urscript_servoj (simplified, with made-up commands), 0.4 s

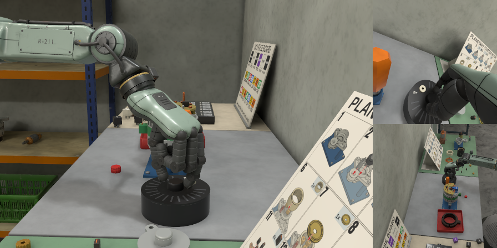R joints 42 12 77 -13 -54 22, 506 -402 69, 0 0 -100, 51 -86 0, 20, tips 20 29 148, 20 84 150, 8 53 90, -13 48 80. Torso joints 817. Base. Camera 238 -950 323, 45 86 -25, 89 -46 2
servoj([0.7272, 0.2126, 1.3422, -0.2206, -0.9461, 0.3773])
rq_move(210)
set_thumb([0.020, 0.029, 0.148])
set_index([0.020, 0.084, 0.150])
set_middle([0.008, 0.053, 0.090])
set_ring([-0.013, 0.048, 0.080])
set_torso([0.817])
set_base([0.000, 0.000, 0.0000])

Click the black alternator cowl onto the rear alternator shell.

servoj([0.7280, 0.2137, 1.3229, -0.2231, -0.9261, 0.3816])
rq_move(212)
set_thumb([0.020, 0.030, 0.148])
set_index([0.020, 0.082, 0.150])
set_middle([0.008, 0.053, 0.089])
set_ring([-0.013, 0.048, 0.079])
set_base([0.000, 0.000, 0.0002])
